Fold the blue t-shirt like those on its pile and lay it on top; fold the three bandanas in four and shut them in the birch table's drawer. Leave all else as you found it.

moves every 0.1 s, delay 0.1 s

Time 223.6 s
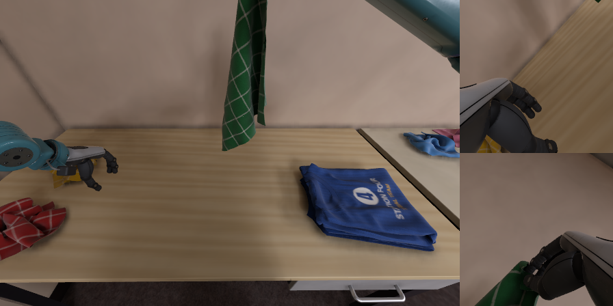C540 R515490372481553582487415552000t518541623i523556625m504556624e586519291 L411597332500600500489500401050t515485625i521420626m504421625e370558246 E500540

B476545501
B480538501
B484531501
B488523501
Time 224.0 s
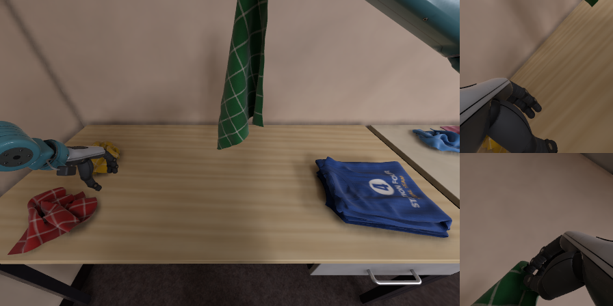C540 R515490372481553583487415552000t518541623i523556625m504556624e586519291 L411597332500600500489500401050t515485625i521420626m504421625e370558246 E500540

B492514501
B497506500
hold
hold
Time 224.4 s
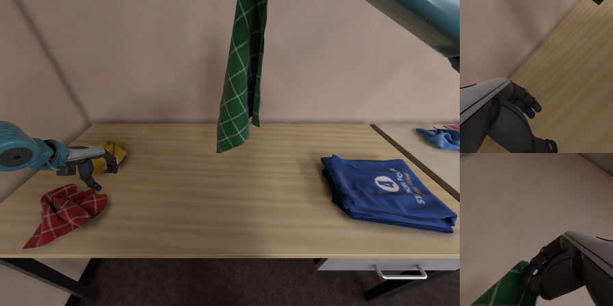C540 R515490372481553582488415552000t518541623i523556625m504556624e586519291 L410597332500600500489500401050t515485625i521420626m504421625e369557246 E500540

hold
hold
hold
hold
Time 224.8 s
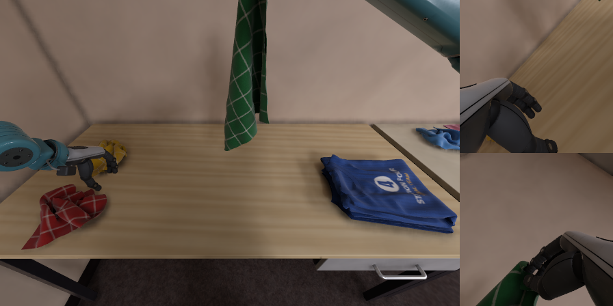C540 R515490372481553582488415552000t518541623i523556625m504556624e586519291 L411597332500600500489500401050t515485625i521420626m504421625e370557246 E500540

hold
hold
L501500500
L506499499502502499500
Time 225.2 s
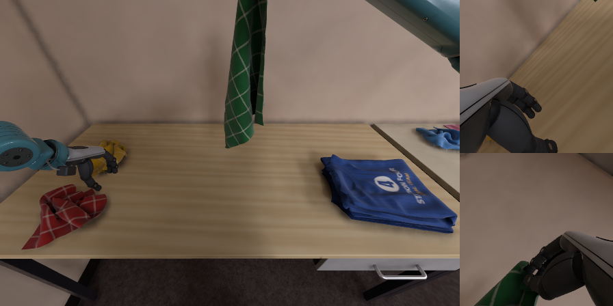C540 R515490372481553582488415552000t518541623i523556625m504556624e586519291 L411597332500600500489500401050t515485625i521420626m504421625e370558246 E500540

L513498498505504497500t500501500m500499500
L521497497509506495500
L528496496511508494500i500499500
L531495496512509494500t500501500m500499500
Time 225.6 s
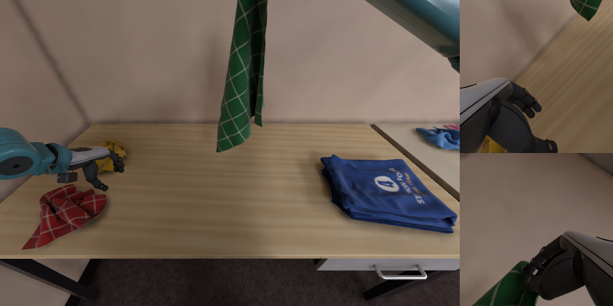C540 R515490372481553582488415552000t518541623i523556625m504556624e586519291 L419596331506599511481512403051t515486625i521420626m504420625e369557243 E500540

L531495496512509494500t500501500
L531496496512509494500
L531496496512510493500t500502500i500499500m500499500
L531496497512510493500
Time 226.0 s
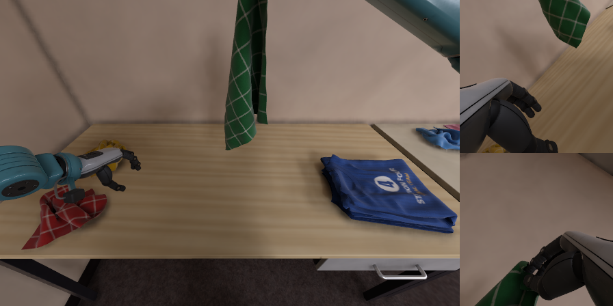C540 R515490372481553582488415552000t518541623i523556625m504556624e586519291 L433594330517595527470531410053t515487625i521419626m504419625e368558241 E500540

L530496497512509494500i500499500m500499500
L531496496512509494500i500499500
L531496496511509493500t500501500i500499500m500499500
L531497497511509493500
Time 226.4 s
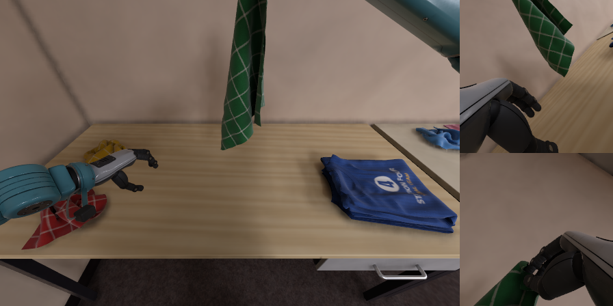C540 R515490372481553582488415552000t518541623i523556625m504556624e586519291 L446592329530587539462548421055t515488625i521418626m504418625e370563242 E500540

L530497497512509494500t500501500i500499500m500499500
L530497497512509494500i500499500
L531497497512509493500t500501500i500499500m500499500
L531496498512509493500i500499500
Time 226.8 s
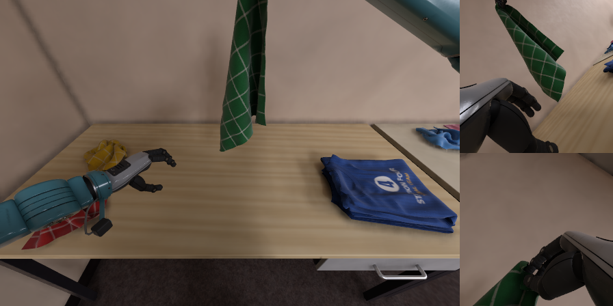C540 R515490372481553582488415552000t518541623i523556625m504556624e586519291 L460590329543576548458564436057t515489625i521417626m504417625e373572243 E500540

L530497498512509494500t500502500i500499500m500498500
L530497497512510494500i500499500
L530497497512509494500i500499500
L524498498510507495500
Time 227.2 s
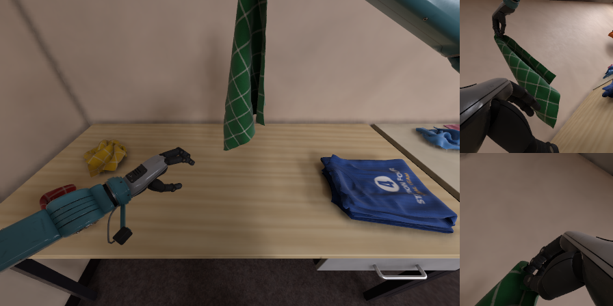C540 R515490372481553582488415552000t518541623i523556625m504556624e586519291 L473588328556563554457578454059t515490625i521416626m504416625e380583246 E500540

L518498499507505496500
L509499499503503498500
hold
L500500500
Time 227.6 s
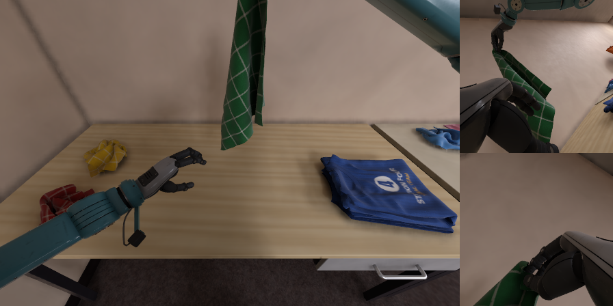C540 R515490372481553582488415552000t518541623i523556625m504556624e586519291 L478588327561558555457582461060t515491625i521416626m504416625e382587247 E500540

hold
hold
hold
hold
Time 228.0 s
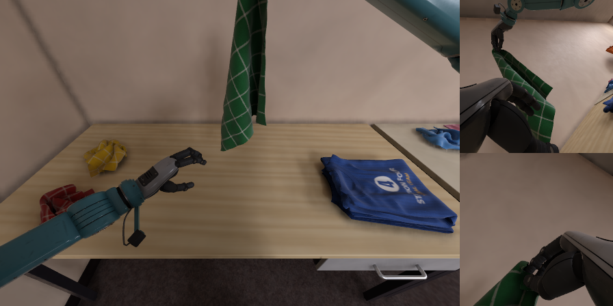C540 R515490372481553582488415552000t518541623i523556625m504556624e586519291 L478588327561558555457582461060t515491625i521416626m504416625e382587247 E500540

hold
hold
hold
hold
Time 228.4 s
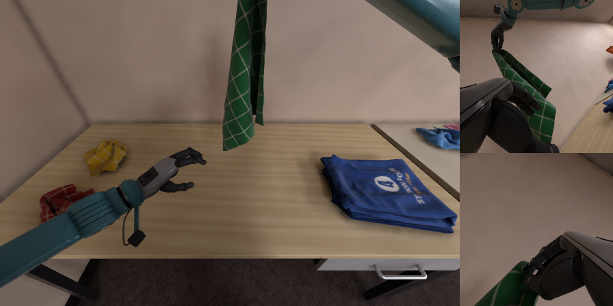C540 R515490372481553582488415552000t518541623i523556625m504556624e586519291 L478588327561558555457582461060t515491625i521416626m504416625e382587247 E500540

hold
hold
hold
hold
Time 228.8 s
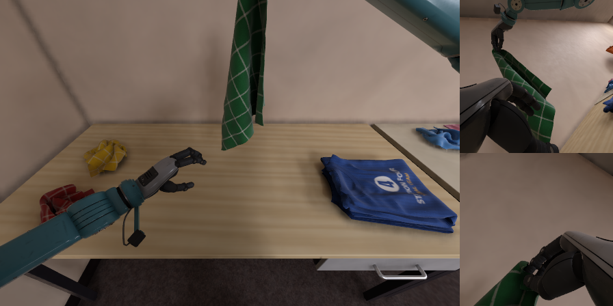C540 R515490372481553582488415552000t518541623i523556625m504556624e586519291 L478588327561558555457582461060t515491625i521416626m504416625e382587247 E500540

hold
hold
hold
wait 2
Le497495503
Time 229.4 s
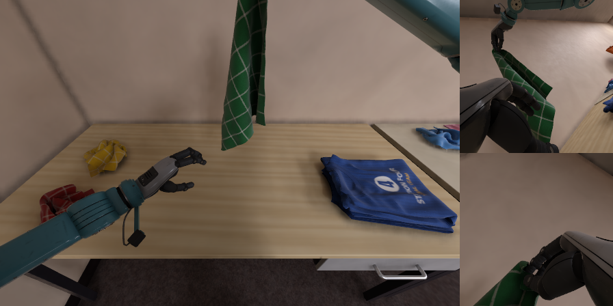C540 R515490372481553582488415552000t518541623i523556625m504556624e586519291 L478588327561558555457582461060t515491625i521416626m504416625e382587247 E500540

Le496492504
Le496491504
Le496492503
Le496492504
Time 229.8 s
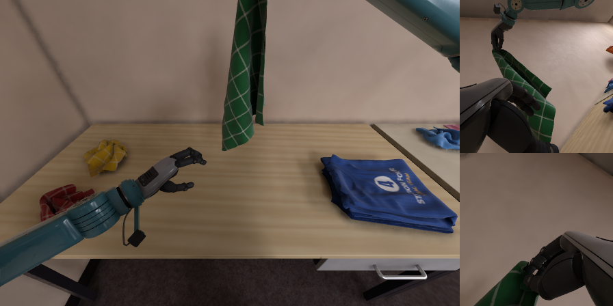C540 R515490372481553582488415552000t518541623i523556625m504556624e586519291 L478588327561558555457582461060t515491625i521416626m504416625e381583249 E500540

Le496491504
Le496490505
L500500500e496490505
Le496489506
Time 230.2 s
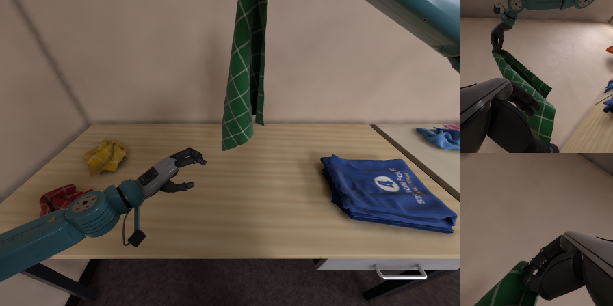C540 R515490372481553582488415552000t518541623i523556625m504556624e586519291 L478588327561558555457582461060t515491625i521416626m504416625e379579250 E500540

Le496486507
Le496484508
Le496483508
R500500500500501500500 L500499500499500498500e498489506
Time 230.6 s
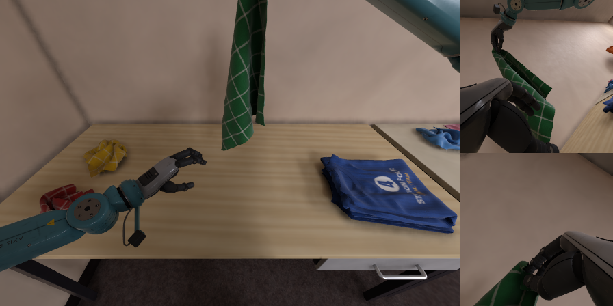C540 R515490372481553582488415552000t518541623i523556625m504556624e586519291 L478588327561558555457582461060t515491625i521416626m504416625e378573254 E500540

R500500500500502500500 L501499500498499496500e500497502
R499501499500504500500 L502498499497497494500
R499501498501506500500 L503497499496496491500
R499500498501506500500 L504497499496496490500
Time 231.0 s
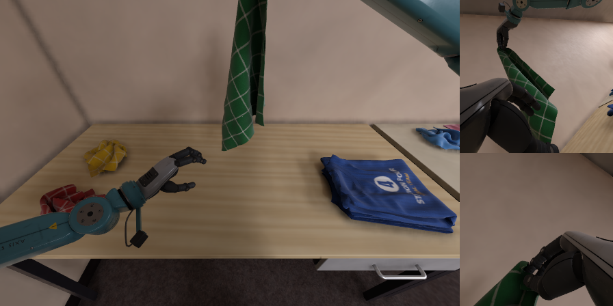C540 R515491372486553584491415552000t518541623i523556625m504556624e584519292 L479587327564553555468584456060t515491625i521416626m504416625e378574254 E500540

R499500498501506500500 L504497499496495490500
R500500499500507500500 L504496499496495490500
R500500499501507499500 L504496499496495490500
R499500498501506500500 L504497499495496490500
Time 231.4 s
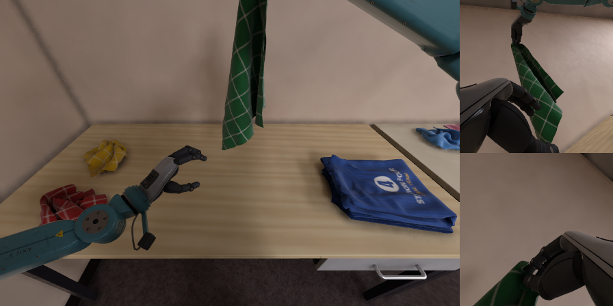C540 R515491371495552585495415552000t518541623i523556625m504556624e581518292 L481585327568547556484584449060t515491625i521416626m504416625e380578254 E500540

R499501498501506500500 L504497499495496490500
R499501499500507500500 L504496499496495490500
R499501499500507500500 L504496499496495490500
R499501499500506500500 L504497499496496490500e506509502
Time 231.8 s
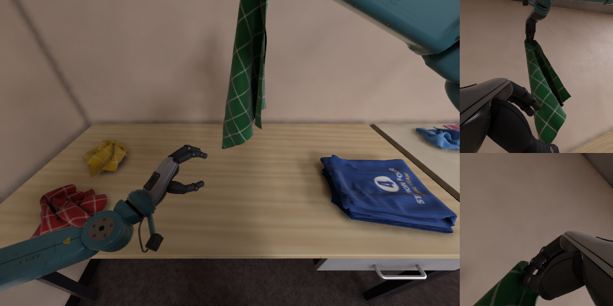C540 R515491371501552586500414552000t518541623i523556625m504556624e578517293 L482583327570542558497582444060t515491625i521416626m504416625e383583253 E500540

R500501499501506499500 L504497499496496490500
R500500499501507499500 L504497499495495490500
R499500498501507500500 L504496498495495490500
R499500498500506500500 L504496498496495490500
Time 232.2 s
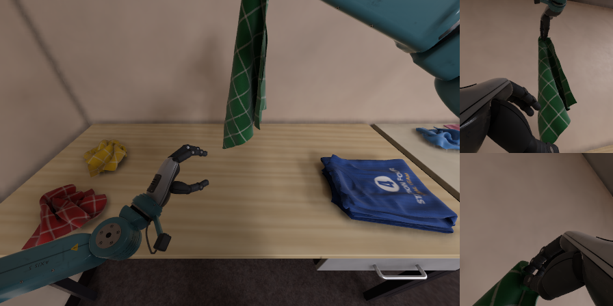C540 R515491370510551586504414550000t518541623i523556625m504556624e574516293 L484582326572535560513578438060t515491625i521416626m504416625e386587254 E500540

R500501499500506500500 L504497499496496490500
R499501499501506500500 L504497499496496490500
R499501499501507500500 L504496499495495490500
R499500499500507500500e490494498 L504497499495495490500
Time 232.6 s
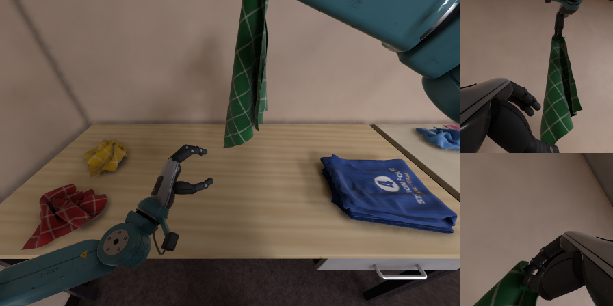C540 R515491370518550585510413549000t518541623i523556625m504556624e570515293 L486579326573528563530569435060t515491625i521416626m504416625e390592254 E500540

R499500499500506500500 L504497499496496490500
R499501499501506500500 L504497499496496490500e512510502
R499501499501506500500 L505496499496495490500
R500501499500507499500 L505496499496495490500
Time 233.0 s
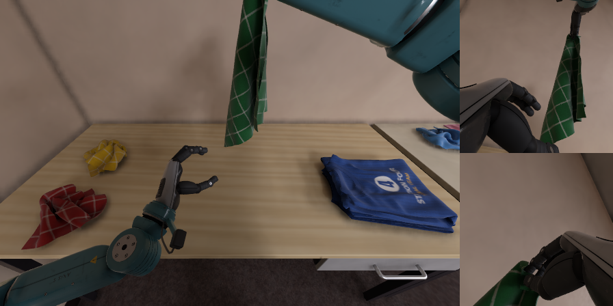C540 R515492369525550583513413548000t517541623i523556625m504556624e565513293 L487578325573522565542561433060t515491625i521416626m504416625e396597254 E500540

R500500498500507499500 L504497499495495490500
R500500499501506500500 L504496498495496490500
R499501499501506500500 L504496498496496490500
R500501499500507500500 L505496499496495490500
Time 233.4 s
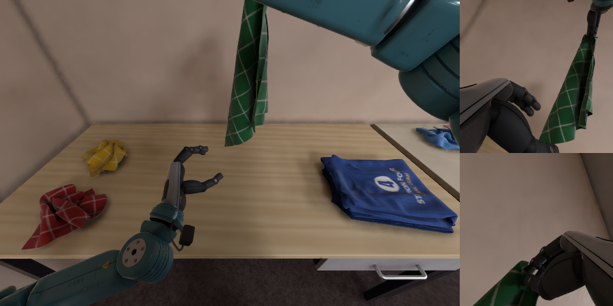C540 R515492369533549581517413546000t517541623i523556625m504556625e561512293 L489576325571515569555550432060t515491625i521416626m504416625e403602254 E500540

R499500499501506500500 L505497499495495490500
R499500499501506500500 L505497499495496490500e518509501
R499501499501506500500 L504497499496496491500
R499501499500507500500 L504496499496495491500
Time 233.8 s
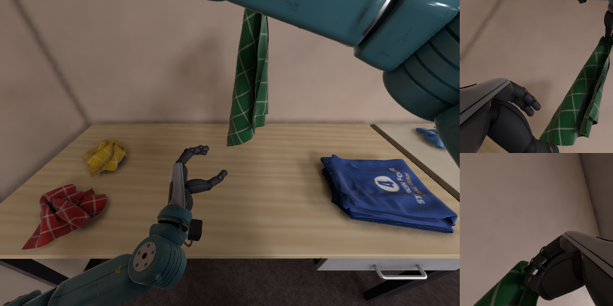C540 R515492368540548578521412543000t517541623i523556625m504556625e556512293 L491575325568510572565536433060t515491625i521416626m504416625e410607254 E500540

R499501499500507500500 L505496498496495490500
R500500499501506500500 L505496498496496490500
R500500499501506499500 L505496499495496490500
R499501500501506499500 L505496499495495490500
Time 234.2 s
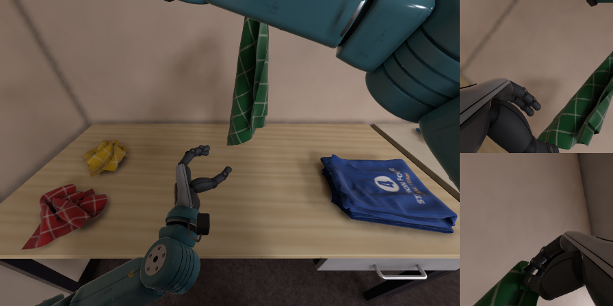C540 R515492368547548574525412540000t517541623i523556625m504556625e550512292 L493573324564505576574522436060t515491625i521416626m504416625e420611253 E500540

R499501500500506500500 L505497499495495490500e522506500
R499501499500506500500 L504497499496496490500
R500500499501507500500 L504496499496496490500
R499500499501506500500 L504497499496496491500
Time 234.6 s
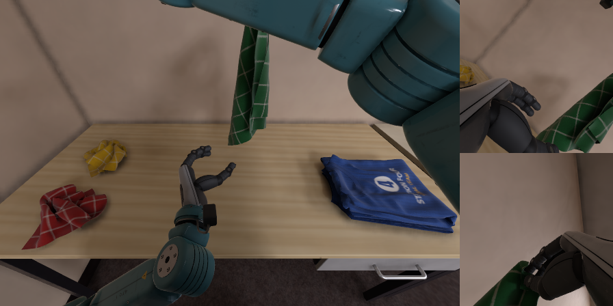C540 R515493368554547570529412537000t517541623i523556625m504556625e544512291 L494571324560501580580507440060t515491625i521416626m504416625e429614252 E500540

R500500499500504500500 L504497499497497494500
R500500499500502500500 L502498499499498497500
hold
hold
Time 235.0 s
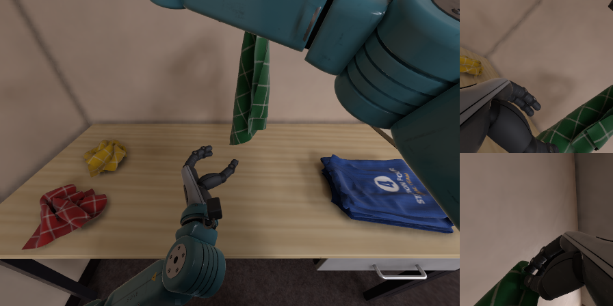C540 R515493367557547568530412536000t517541623i523556625m504556625e542513290 L495571324557500582582500443060t515491625i521416626m504416625e434614252 E500540

hold
hold
L503500503500499500500t500499500m500501500
L507499507500498500500t500495500i500503500m500502500
L511498511500497500500t500499500i500501500m500501500
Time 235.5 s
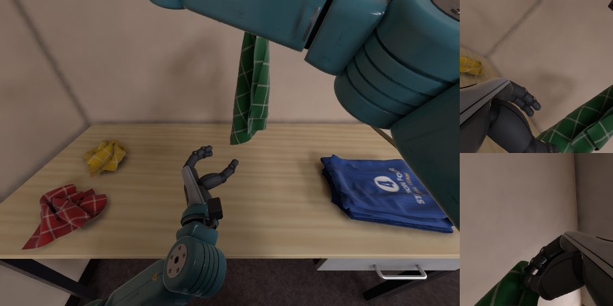C540 R515493367557547568530412536000t517541623i523556625m504556625e542513290 L496571324557500582582500443059t515490625i521416626m504416625e436614252 E500540

L514497513500496500500t500495500i500504500m500502500
L515497515500495500500t500500499i500501500e523495513
L515497515500495500500t500497500i500502500e523494513
L515497515500495500500t500500499m500502500e521493512
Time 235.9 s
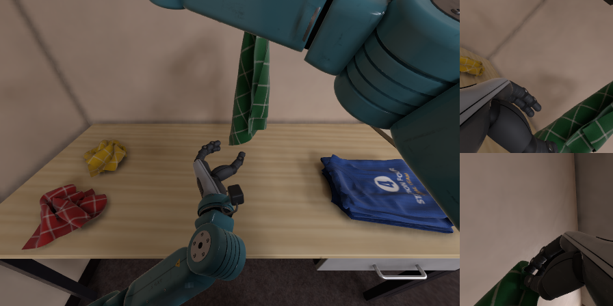C540 R515493367557547568530412536000t517541623i523556625m504556625e542513290 L501569330551500586586501449053t515487624i521419626m504418625e445612257 E500540

L515497515500496500500t500500501e517490516
R500500500 L513498516t500501500e509487521
L511499518e503485524
L510499519499500500500e501484524
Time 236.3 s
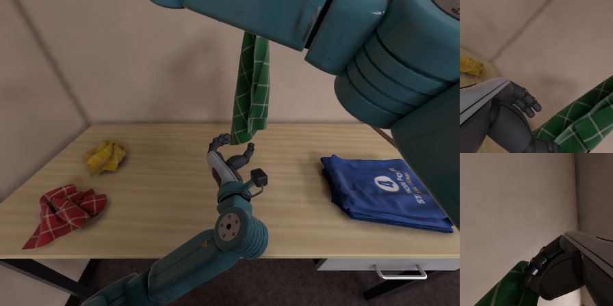C540 R515493367557547568530412536000t517541623i523556625m504556625e542513290 L507568337547500588588501453052t515487625i521420626m504419625e449607265 E500540

L510498518e501484522
L508498514e501486517
L505499510e500490512
L503500505e499495507
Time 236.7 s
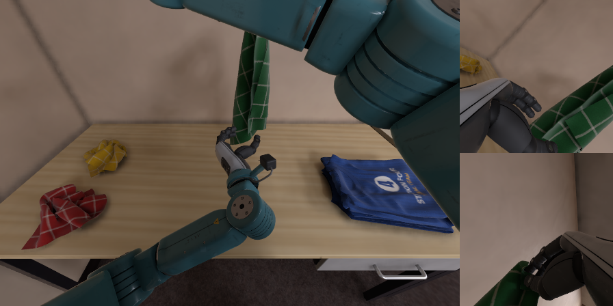C540 R515493367557547568530412536000t517541623i523556625m504556625e542513290 L511568344547500588588500453052t515487624i521420626m504420625e450602272 E500540

L501500502
hold
hold
hold
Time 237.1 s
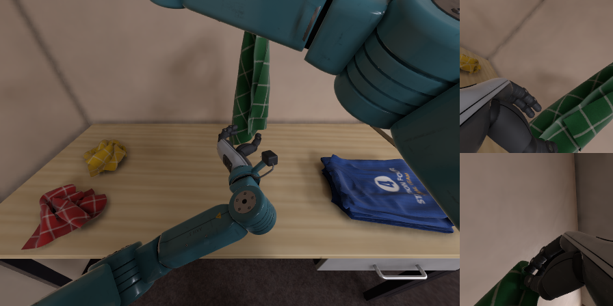C540 R515493367557547568530412536000t517541623i523556625m504556625e542513290 L511568345547500588588500453052t515487624i521420626m504420625e450601273 E500540

L502501505t500499500e500496503
L504503511i500501500e500492508
L507504519m500501500e501487514
L508505523e502484516
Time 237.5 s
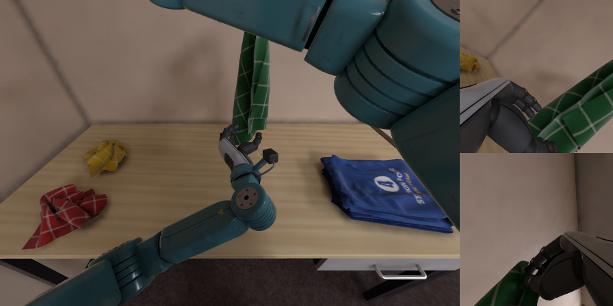C540 R515493367557547568530412536000t517541623i523556625m504556625e542513290 L513569349547500588588500453052t515487624i521420626m504420625e450598276 E500540

L508504521e502485514
L505503514e502489510
L502501508e501494506
hold
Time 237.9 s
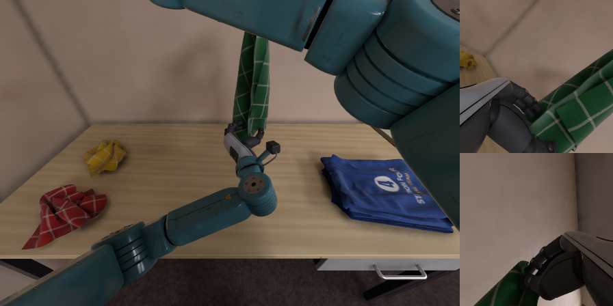C540 R515493367557547568530412536000t517541623i523556625m504556625e542513290 L515570356547500588588500453051t515486624i521421626m504420625e451593281 E500540

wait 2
Li500501500
Lt500493499i500504499m500503499
Lt500498500i500502500m500503500
Lt500496500i500503500m500502500
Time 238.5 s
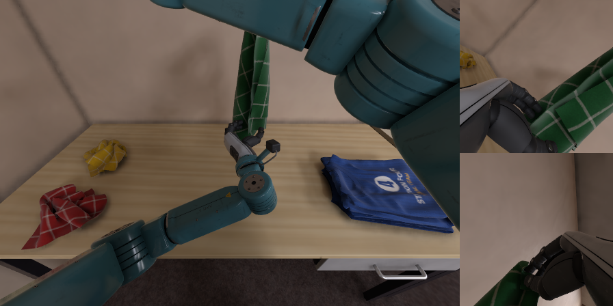C540 R515493367557547568530412536000t517541623i523556625m504556625e542513290 L515570356547500588588500453046t515483624i521423625m504422625e451593281 E500540

Lt501490499i500508500m500504500
Lt500498500i500502500m500501500
Lt500492499i500505499m500504499
Lt499502501i500499500m500501500
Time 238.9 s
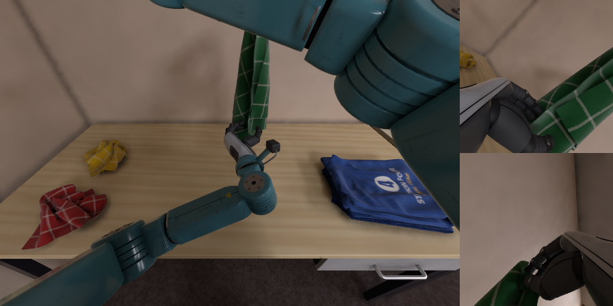C540 R515493367557547568530412536000t517541623i523556625m504556625e542513290 L515570356547500588588500453035t516477624i521428625m504426625e451593281 E500540

Lt500495499i500506499m500502499
Lt500501501i500501501m500501501
Lt500498500i500501500m500501500
Lt500491498i500505499m500503500
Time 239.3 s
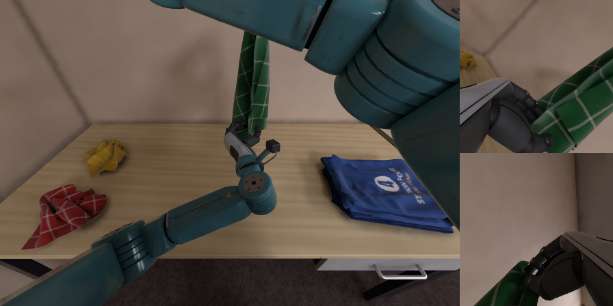C540 R515493367557547568530412536000t517541623i523556625m504556625e542513290 L515570356547500588588500453032t515476624i521430625m504427625e451593281 E500540

Lt500501500i499500500m500503500
Lt500496500i500503500m500502500
Lt500503501i500499501
hold
Lt500494499i500505499m500504500
